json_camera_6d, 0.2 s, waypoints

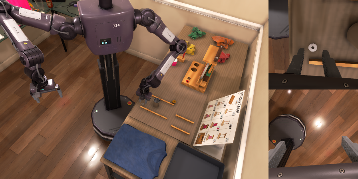R -465 45 1005, -3 60 80, -95 22 -21, 110. L 69 91 1408, -3 61 79, 88 39 -26, 35. Base. Camera 2000, 3 -61 -80
{"right": {"position": [-0.465, 0.045, 1.005], "rotation": [0.301, 0.765, -0.570, -0.953, 0.222, -0.206], "gripper": 0.110}, "left": {"position": [0.069, 0.091, 1.408], "rotation": [0.466, -0.694, 0.548, 0.884, 0.387, -0.262], "gripper": 0.035}, "base": [0.000, 0.000, 0.000]}

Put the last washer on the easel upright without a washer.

{"right": {"position": [-0.465, 0.045, 1.005], "rotation": [0.301, 0.765, -0.570, -0.953, 0.222, -0.206], "gripper": 0.110}, "left": {"position": [0.068, 0.102, 1.423], "rotation": [0.472, -0.690, 0.548, 0.881, 0.395, -0.261], "gripper": 0.035}, "base": [0.000, 0.000, 0.000]}
